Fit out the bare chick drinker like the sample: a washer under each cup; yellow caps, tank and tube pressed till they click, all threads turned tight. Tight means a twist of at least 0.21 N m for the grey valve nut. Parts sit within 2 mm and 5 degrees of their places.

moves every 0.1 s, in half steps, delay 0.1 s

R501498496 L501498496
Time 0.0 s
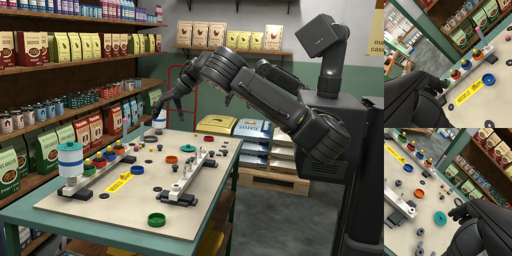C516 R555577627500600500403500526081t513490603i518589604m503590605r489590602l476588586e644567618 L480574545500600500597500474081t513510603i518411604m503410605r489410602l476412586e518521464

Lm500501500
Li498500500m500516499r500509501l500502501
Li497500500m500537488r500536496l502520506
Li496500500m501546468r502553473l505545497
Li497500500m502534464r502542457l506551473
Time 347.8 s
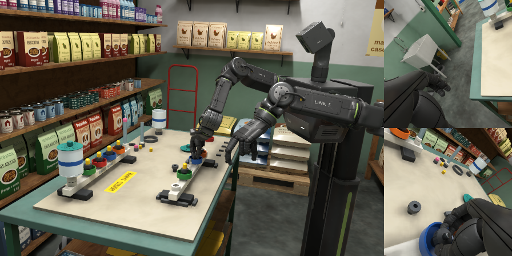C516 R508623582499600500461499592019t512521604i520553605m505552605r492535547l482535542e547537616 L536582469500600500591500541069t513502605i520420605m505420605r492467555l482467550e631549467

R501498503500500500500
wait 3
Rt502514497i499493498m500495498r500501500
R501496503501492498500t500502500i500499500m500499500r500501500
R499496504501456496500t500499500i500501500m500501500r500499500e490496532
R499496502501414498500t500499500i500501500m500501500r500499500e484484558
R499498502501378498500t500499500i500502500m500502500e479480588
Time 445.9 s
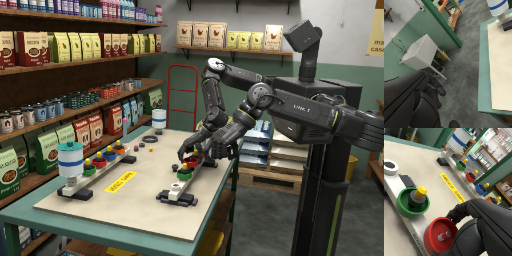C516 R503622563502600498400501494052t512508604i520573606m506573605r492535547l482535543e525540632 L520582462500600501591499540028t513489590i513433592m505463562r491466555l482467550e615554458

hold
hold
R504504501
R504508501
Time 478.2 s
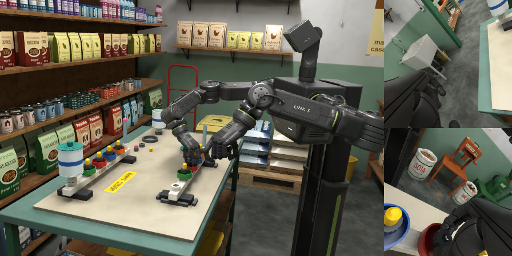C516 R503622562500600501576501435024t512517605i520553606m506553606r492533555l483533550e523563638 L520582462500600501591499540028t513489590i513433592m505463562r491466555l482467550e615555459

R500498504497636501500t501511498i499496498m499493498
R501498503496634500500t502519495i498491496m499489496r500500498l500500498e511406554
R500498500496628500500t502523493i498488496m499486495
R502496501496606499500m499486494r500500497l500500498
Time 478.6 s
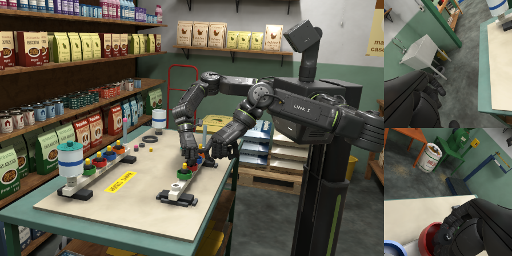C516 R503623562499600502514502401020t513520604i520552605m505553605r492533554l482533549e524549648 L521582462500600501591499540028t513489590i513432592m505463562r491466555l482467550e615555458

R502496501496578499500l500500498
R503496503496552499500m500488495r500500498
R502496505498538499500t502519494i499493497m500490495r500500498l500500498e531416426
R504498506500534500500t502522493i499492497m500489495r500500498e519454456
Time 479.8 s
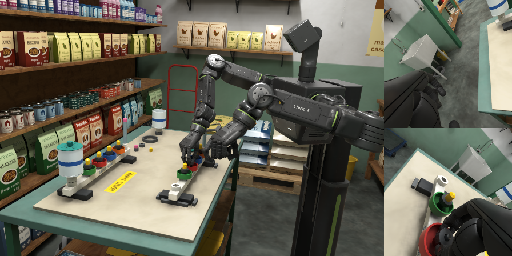C516 R502623562500600501427501432019t512521604i520552605m505553606r492535547l482535543e525540642 L520582462500600501591499540028t513489590i513433592m505463562r491466555l482467550e615555458

R500496504499644502500t502521494r500501499e497518407
R502496505499646502500m501487494e511494384
R504496506499646502500e528470361
R504496506501646503500e536474362
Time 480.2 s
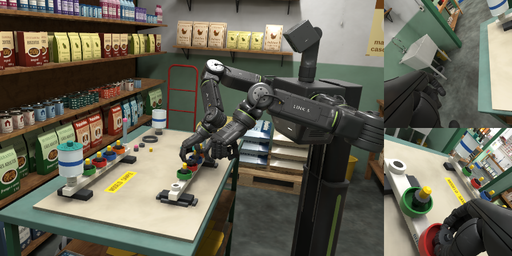C516 R502623562501600500400501504019t512520604i519552605m505552605r492535547l482535543e526540626 L520582462500600501591499540028t513489590i513432592m505463562r491466555l482467550e615555459

R504496506501646503500e547478362
R506496507502644501500e559482364
R507496505500614500500e553486390
R506494502500570500500
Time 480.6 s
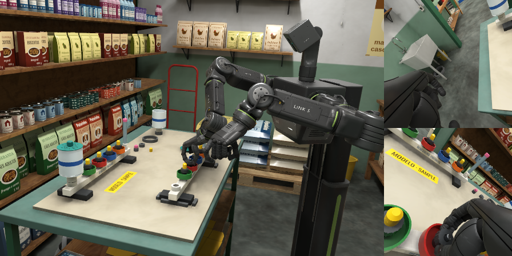C516 R502623563500600500433500574019t512520604i519551605m506552605r492536547l482535543e534536605 L520582462500600501591499540028t513489590i513433592m505463562r491466555l482467550e615555458

hold
hold
Rt502517495i499493498m499488495r500501500
Rt502515496i499494498m499489495
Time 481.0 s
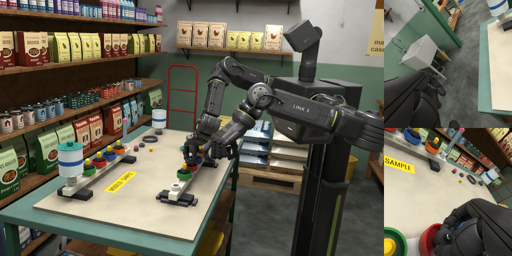C516 R502623563500600500450500587020t512520604i520552605m506553606r492536547l482535543e536536601 L520582462500600501591499540028t513489590i513433592m505463562r491466555l482467550e615554459

Rt501510498i500496499m499493497
R504496501t500502499i500499499m500498499r500499500
R504496501500486500500t500499500i499500500m500500499
R504498501501446498500t500499500i499501500m500501500e477504543
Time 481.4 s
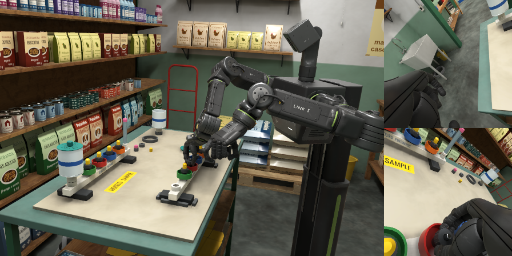C516 R502623563500600500449500586022t512519604i520553605m506554606r492535547l482535543e536536601 L520582462500600501591499540028t513489590i513432592m505463562r491466555l482467550e615554458

R504498501501404498500t500498500i499501500m500501500e460506581
R502498501498374499500t500497500i500502500m500502500
R500498500497362501500t500494500i500507499m500508499r500500501l500500501e462496610
R503498499498358499500t500497500i500509499m500509499r500499505l500498504e460518626
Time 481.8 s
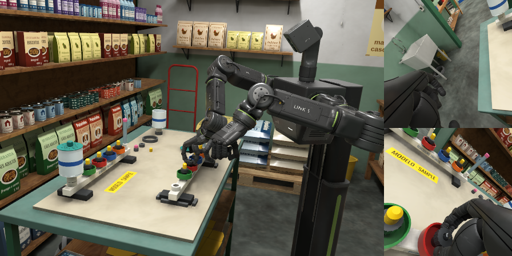C516 R502623563500600501410500543029t512515604i520557605m506558606r492535547l482535543e530535615 L520582462500600501591499540028t513489590i513432592m505463562r491466555l482467550e615555459

R503498497498358499500t500499500i500506500m499506500r500499504l500499503e459544641
R503498499498358499500t500501500m499502500l501499504
R501498503497358501500r500500502l501499503
R503500503497356501500m500499500
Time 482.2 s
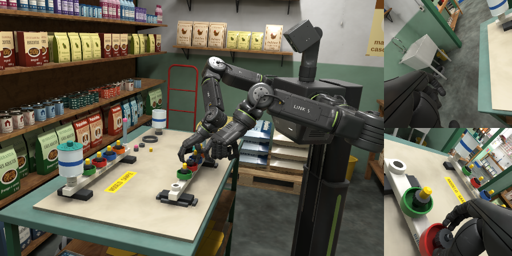C516 R502622562501600501406501466036t512515604i520563605m505564605r492534552l482533548e525540636 L520582462500600501591499540028t513489590i513433592m505463562r491466555l482467550e615555458

R505500504498360499500r500500502l500499502e500514584
R504498501498376499500r500500502e501508552
R499498502497392501500l500500501e500512532
R497498501496404500500r500500502
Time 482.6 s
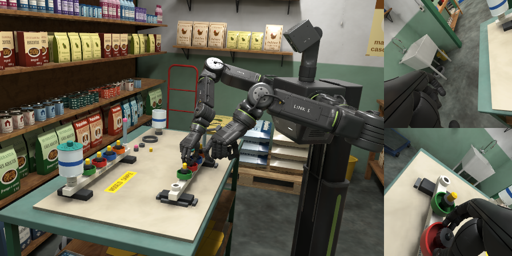C516 R503623562501600502453502412036t512515604i520563605m505563605r492534554l482533550e525541646 L520582462500600501591499540028t513489590i513433592m505463562r491466555l482467550e615555458

R496498500496404500500
R500496500496398499500
R503498503496386499500
R505498504496374499500e491604469
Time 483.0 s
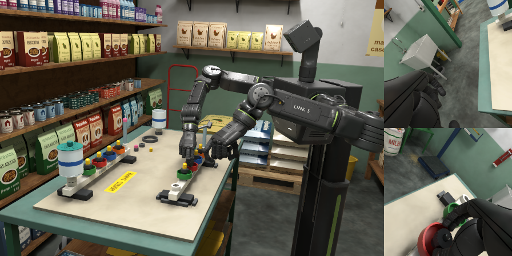C516 R502623562500600502505502400036t512515604i520563605m505563605r492534555l482533550e524555650 L520582462500600501591499540028t513489590i513432592m505463562r491466555l482467550e615555458

R506498502496364499500
R506498500496358499500e494548393
R506496500496374499500e500514389
R506496502498416499500
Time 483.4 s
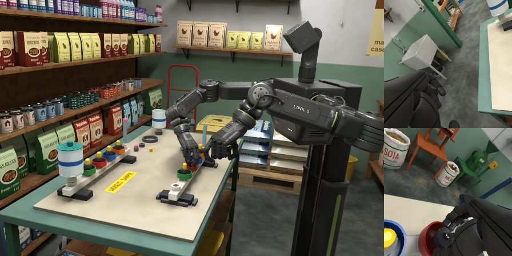C516 R503623562500600500572500430036t512515604i520563605m505563605r492534555l482533550e523565638 L520582462500600501591499540028t513489590i513432592m505463562r491466555l482467550e615555459

hold
hold
hold
R501500503
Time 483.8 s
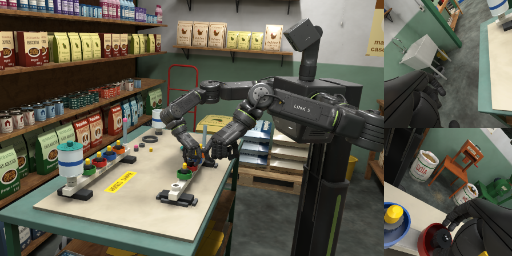C516 R503622562500600500583500444036t512515604i520563605m505563605r492534555l482533550e523564633 L520582462500600501591500540028t513489590i513433592m505463562r491466555l482467550e615554458

hold
hold
Rt500505500i500495500m500495500
hold
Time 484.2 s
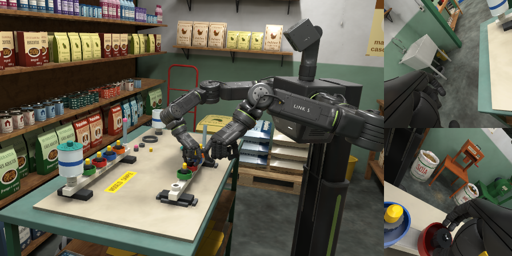C516 R503622562500600500583500444033t512516604i520562605m505562605r492534555l482533550e523564632 L520582462500600501591499540028t513489590i513432592m505463562r491466555l482467550e615554458

Rt500505500i500495500m500495500
Rt500499500i500495500m500495500
R503498503500502500500i500495500m500495500
R503498503499510502500i500495500m500495500
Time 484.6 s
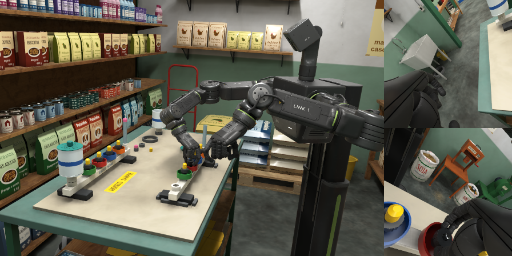C516 R503622562500600500583500444025t512517604i520555605m505555605r492534555l482533550e523564632 L520582462500600501591499540028t513489590i513433592m505463562r491466555l482467550e615554458

R501500503499544502500i500495500m500495500
R501500503499586502500t501501500i500498500m500499500e498480577
R499500504500620500500t501510498i500497498m500497498r500500499l500500499
R500498504498636499500t502518496i499493497m499493496r500500497l500500498e507440588
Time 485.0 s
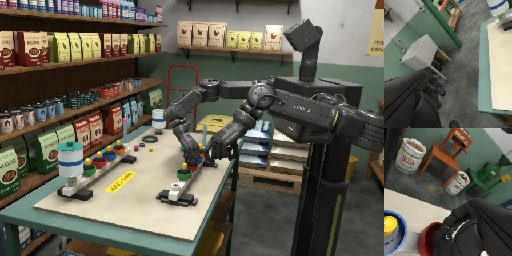C516 R503623562499600502558502418023t512518604i520553605m506553606r492534555l482533550e523561642 L520582462500600501591499540028t513489590i513432592m505463562r491466555l482467550e615554458

R501496503496634499500t502523494i498489496m499489495l501500498
R503496499496626500500t502520494m499488495r500500498l501500498e515376510
R503496499496606500500t502520494i498488496m500487495r500500498l501501498
R502496501496578500500m500488495r500500498
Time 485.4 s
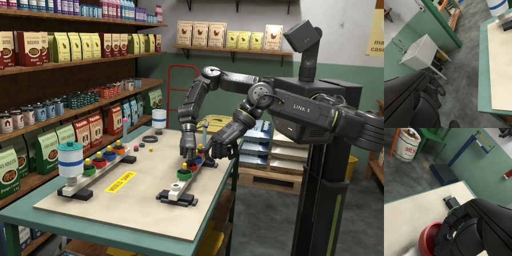C516 R503623562499600502491502400020t512519604i520551605m505552605r492534552l483533547e525544647 L520582462500600501591499540028t513489590i513432592m505463562r491466555l482467550e615555458

R501496503496556499500t503522493i499490497r500500498l500500498
R502496505498544499500i498491497r500500498l500500498e531412424
R505496504499538497500
R505496504498536499500t504519495i498492497m499490495r500500498l500500498
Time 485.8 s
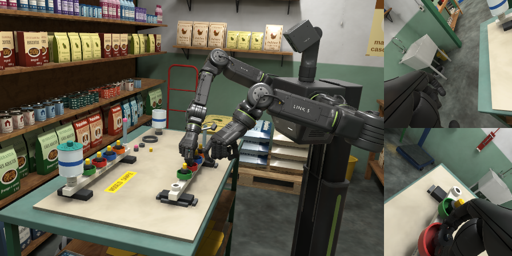C516 R502623562500600501463501407020t511520604i520551605m506552605r492534550l482533545e529528636 L520582462500600501591499540028t513489590i513433592m505463562r491466555l482467550e615555458

R503496503498538499500t503515497i499493498m499491496l500501498
R501496503497538501500t505517496m499490496r499501498
R501496503500560500500t505519495i499491497m499488495e480560535
R501498503500590500500t504521494i498489496m499487494l500501500
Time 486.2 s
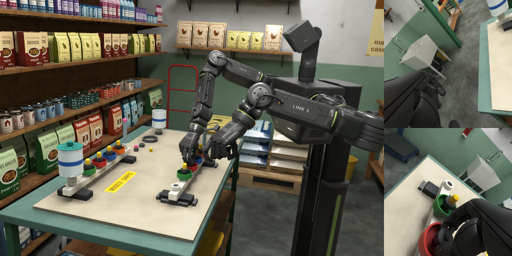C516 R502623562500600500444500417020t512520604i520552605m505553606r491535548l482534543e527535641 L520582462500600501591499540028t513489590i513433592m505463562r491466555l482467550e615555458

R501496503500620500500r500501499e483552476
R500496504499638502500
R500496504499644502500r500501500e497520407
R502496505499646502500e506508389
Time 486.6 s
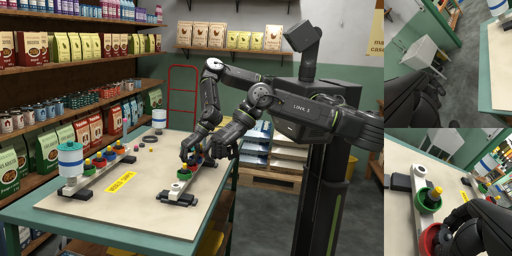C516 R502623562501600500404501472019t512520604i520552605m504553605r492535547l482535543e525541636 L520582462500600501591499540028t513489590i513432592m505463562r491466555l482467550e615555458

R502496505501646503500e523484369
R504496506501646503500e533482365
R505496504502646501500e547476362
R504498506502644501500e560476360
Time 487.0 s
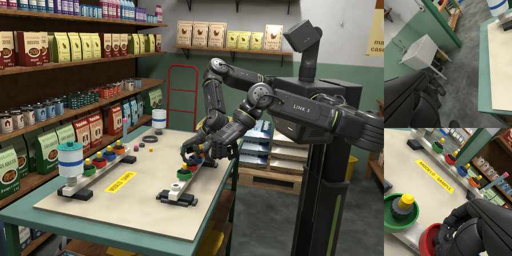C516 R502623563500600500413500550019t513520604i520551605m504552605r491536547l482535543e529539616 L520582462500600501591499540028t513489590i513433592m505463562r491466555l482467550e615555459

R505496504500618500500e555482384
R506494502500574500500
hold
R504496501
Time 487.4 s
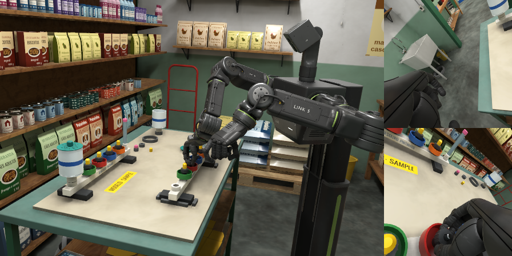C516 R502623563500600500449500586019t513520604i520552605m504552605r491536547l482535543e536536602 L520582462500600501591499540028t513489590i513432592m505463562r491466555l482467550e615555459

Rt501521493
Rt500514496i499493497m501491496r500501499
Rt500510497i499495498m500494497
Rt500503499i500498499m500498499r500499500
R504496501500490500500t500499500i499500500m499500500r500499500
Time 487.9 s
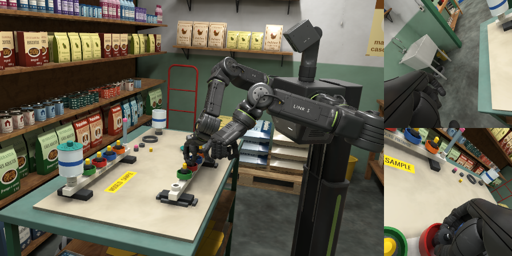C516 R502623563500600500450500586020t512520604i520552605m505553606r492536547l482535543e536536601 L520582462500600501591499540028t513489590i513433592m505463562r491466555l482467550e615555458

R504498501500452500500t500499500i500501500m499500500e482500536
R504498501500408500500t500498500i500501500m500501500e462506575
R502498501500376500500t500498500i500501500m500502499e453508604
R500498500500362500500t500495500i500507500m500508499r500500501l500500501
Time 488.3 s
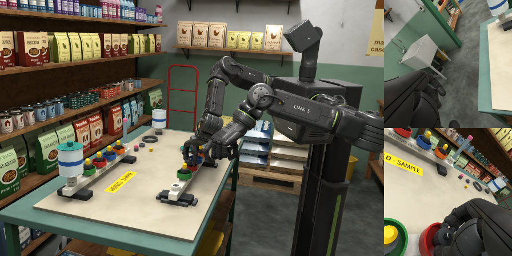C516 R502623563500600501427500568025t512518604i520555606m504555606r492535547l482535543e531536610 L521582462500600501591499540028t513489590i513433592m505463562r491466555l482467550e615555458

R503498499498358499500i500510499m500508499r500498503l500498502e462512620
R505498498498356499500t500499500i500507499m501506500r500499505l501497503e460538641
R504498500498356499500i500503500l500499504e467546646
R501498503497356501500r500500502l500500503
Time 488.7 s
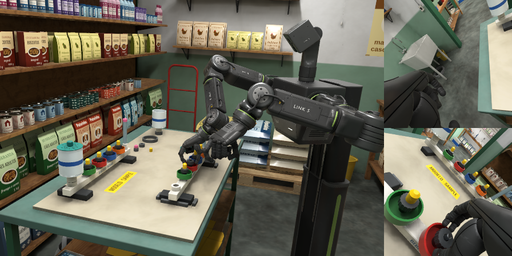C516 R502623562501600501400501496036t512514604i520564605m505563605r492534551l482533546e525540631 L520582462500600501591499540028t513489590i513433592m505463562r491466555l482467550e615555458

R500498504497358501500i500499500r500500502l500499502
R503500503499360502500i500499500l501499502e503498574
R504498501498376499500r500500502l501500501e506488541
R501498503498394499500r500500502l500500501e504492519
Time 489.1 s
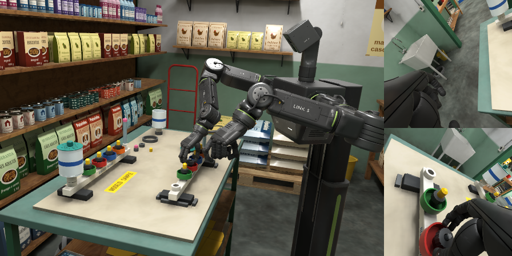C516 R503623562500600502432502426036t512515604i520563605m505563605r492534553l482532549e525540645 L520582462500600501591499540028t513489590i513432592m505463562r491466555l482467550e615555458

R497496501496410500500
R496496500496412500500l500500501
R497498501497406501500
R503498503498394499500
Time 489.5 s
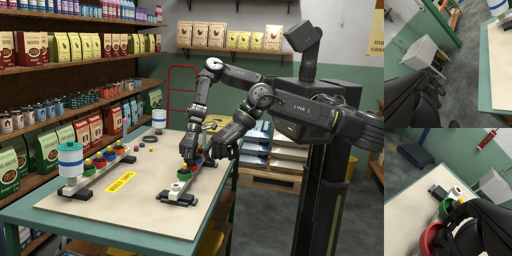C516 R502623562500600502479502402035t512515604i520563605m505563605r492534555l482532550e524547649 L520582462500600501591499540028t513489590i513432592m505463562r491466555l482467550e615555458

R505498504498380499500e489608485
R506498502497368497500
R506498500497360497500
R508498501497364497500e497530385
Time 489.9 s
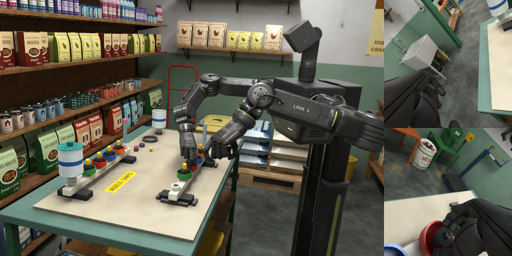C516 R502623562499600502542502409035t512515604i520563605m505563605r492534555l482532550e523563644 L520582462500600501591499540028t513489590i513433592m505463562r491466555l482467550e615555459

R507498503496400499500e498508405
R506496502498442499500
hold
hold
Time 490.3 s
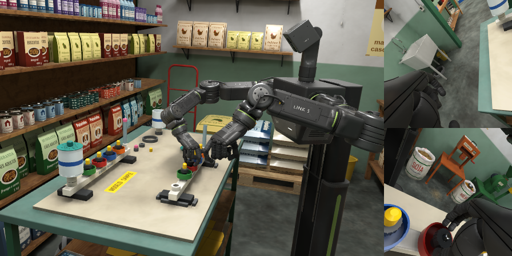C516 R503623562501600500582499443035t512515604i520563605m505563605r492534555l482532550e523564633 L520583462500600501591499540028t513489590i513432592m505463562r491466555l482467550e615555458

hold
hold
Rt500505500i500495500m500495500
R501498503499502502500
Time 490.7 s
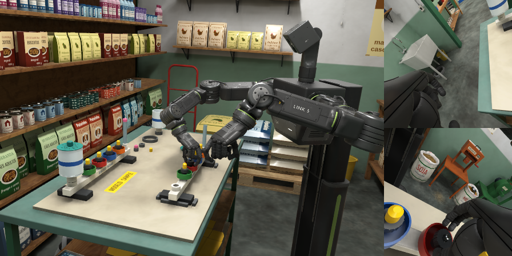C516 R503622562500600500583500445035t512515604i520563605m505563605r492534555l482532550e523564632 L520582462500600501591499540028t513489590i513433592m505463562r491466555l482467550e615555459

R501498503i500495500m500495500
Rt500499500i500495500m500495500
Rt500498500i500495500m500495500
R504498501500508500500i500495500m500495500
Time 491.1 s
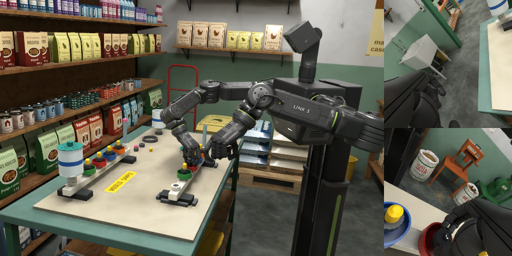C516 R503622562500600500583500444026t512518604i520556605m505556605r492534555l482532550e523564633 L520582462500600501591499540028t513489590i513432592m505463562r491466555l482467550e615555459

R502498501499544502500i500495500m500495500
R499500502499586502500i500499500m500495500e499478575
R499498504499620502500m500495500
R500498504498636499500t501505500i499497499m500498499e507438586
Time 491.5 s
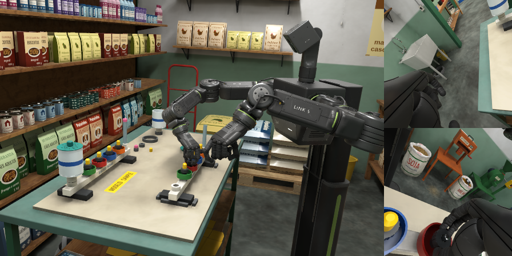C516 R503623562499600501565502424023t512516604i520553606m505551606r492534555l482532550e523561642 L520582462500600501591499540028t513489590i513433592m505463562r491466555l482467550e615555458

R500498504496636499500t501514498i499492498m500494497r500500499l500501498e511406554
R502498501496630500500t502521494i498488496m499489494r500500497l501500498
R502498501496606500500t502522494i498488496m499487494l501500498
R503496503496576500500t502523493i498488496m499487494r500500498l501500498
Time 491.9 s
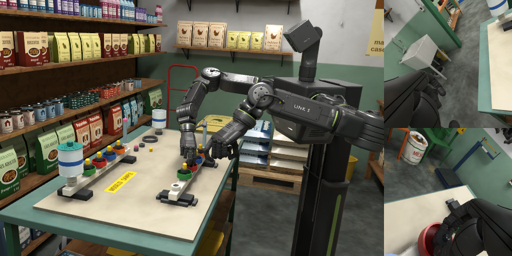C516 R503623562499600502496502400020t512519604i520551605m505551605r492534553l482533548e525542645 L520582462500600501591499540028t513489590i513432592m505463562r491466555l482467550e615555458

R503496503496550499500r500500498l501500498
R502496505498536499500t504524493i498490497r500500498l500500498e530424428
R502496507500530500500t504520494i498492497m500489495r500500498l500500498e521454452
R504498506500528500500t504522494i498491497m500488495r500500498l500500498
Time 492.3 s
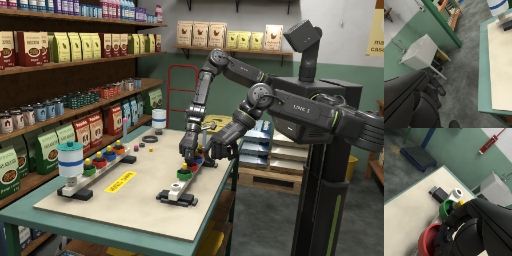C516 R502623562499600500467500406019t511519604i521550605m505552606r492534551l483533546e530527634 L520582462500600501591499540028t513489590i513433592m505463562r491466555l482467550e615555458

R503498503498530499500t503516496i498492497m500490496r500500498
R503498503498532499500t504518496i498491497m499488495r500501498l500501499
R500496504497532501500t505520494i497490496m499487494l500501499e482548540
R503498503500534500500t505522493i497488496m499485493e484548535
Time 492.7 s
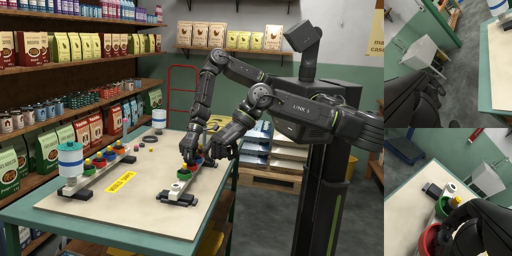C516 R502623562500600500453500412019t511520604i521551606m505552606r492534548l482533544e528532640 L520582462500600501591499540028t513489590i513433592m505463562r491466555l482467550e615555458

R503498503500558500500r499501499l500501499
R500498504500594500500m499486493
R500496504497624501500
R500496504497640501500e490536432
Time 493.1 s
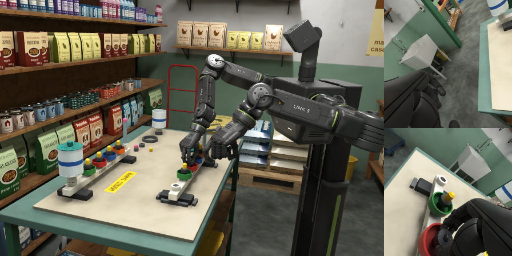C516 R502623562500600501425501433019t512520604i520551606m504552606r491535548l482535543e525540641 L520582462500600501591499540028t513489590i513433592m505463562r491466555l482467550e615555458

R502496505497644501500e498520405
R503498503500646500500e513492378
R505498504502646501500e529474359
R505496504502646501500e537476360
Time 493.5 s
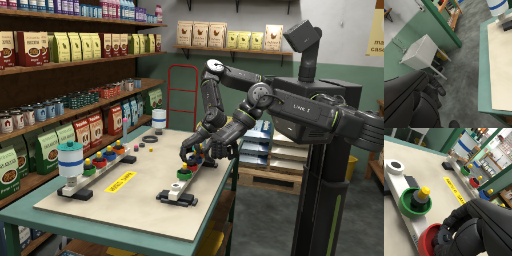C516 R502623562500600499400500506019t513520604i520551606m504552606r491535547l482535543e526540625 L520582462500600501591499540028t513489590i513433592m505463562r491466555l482467550e615555459

R505496504502646501500e549478362
R507498505502642501500e559484364
R506496502500610500500e553488392
R506496500500566500500t502522493i498488495m501488494r500501499l500501500
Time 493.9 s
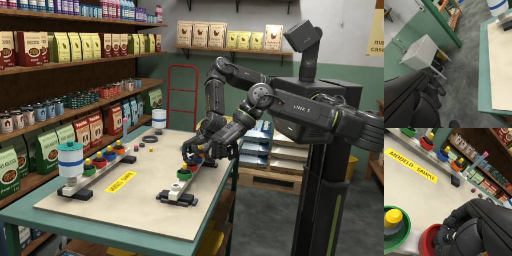C516 R502623563499600500434499575019t513519604i520550606m504551606r491535547l482535543e534536604 L520582462500600501591499540028t513489590i513433592m505463562r491466555l482467550e615555458

hold
hold
R504496500
hold
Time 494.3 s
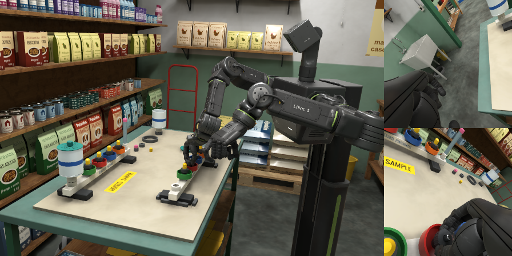C516 R502623563499600500449499586019t511520604i520551606m506552606r491536547l481536543e536536601 L520582462500600501591499540028t513489590i513433592m505463562r491466555l482467550e615555459

Rt502514497i499492498m499492497
R506496502499500497500t500502500i500499500m500498500
R506496502500484496500t500499500i500501500m500501500e492500516
R506498502500444496500t500499499i499501499m500501499e474502550
R504500501500402496500t500498499i499501499m500501499e456510586
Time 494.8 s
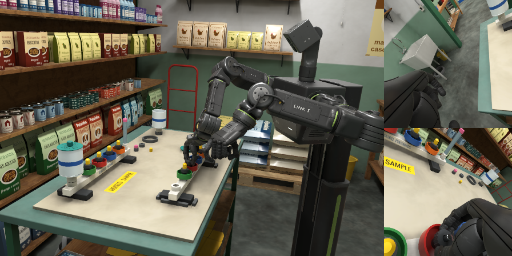C516 R502622563499600500446499584023t511518604i520553606m506554607r491536547l481536543e535536603 L520582462500600501591499540028t513489590i513432592m505463562r491466555l482467550e615555458

R504498501498374499500t500497500i500501500m500502500
R502498501498362499500t501494500i500509499m500509499r500499502l500499502e461498612
R504498500498358499500t501496500i500512499m500509499r500499503e460518630
R505498498498356499500t501499500i500508499m499506499r500498506l501498504e460546643
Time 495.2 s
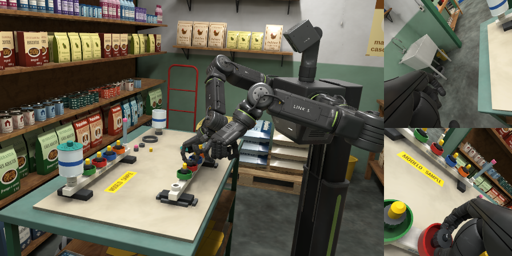C516 R502623563501600500405501532033t512514604i520559605m506560606r491535548l481535544e528536620 L520582462500600501591499540028t513489590i513433592m505463562r491466555l482467550e615555458

R503498499497356501500t501502501i500502500l500499502
R499498502497356501500m499500500r500500503l501498503e488520620
R501498503497356501500r500500502
R503498503497364501500r500500502l501499502e500516577
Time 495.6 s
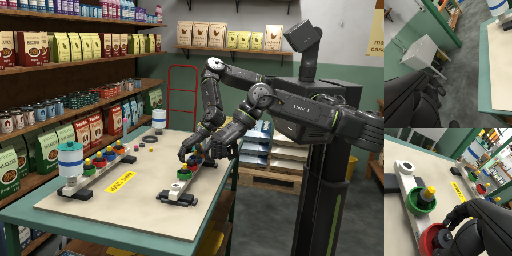C516 R502623562501600501411502454036t513515605i520564605m505564605r491534553l482533548e525540640 L520582462500600501591499540028t513489590i513432592m505463562r491466555l482467550e615555458

R504498501496380500500e501514554
R501498503496396500500r500500501l500500501
R497498501496408500500
R496498500496406500500l500501501
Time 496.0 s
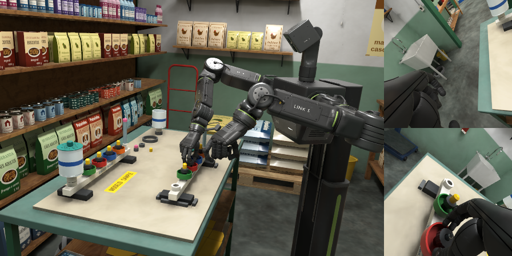C516 R503623563501600502459502409036t513515605i520563605m505564605r491534555l482532549e525542647 L520582462500600501591499540028t513489590i513433592m505463562r491466555l482467550e615555458

R498498499497400501500
R503498503496388499500e489616506
R504498506496374499500
R505498504496364499500
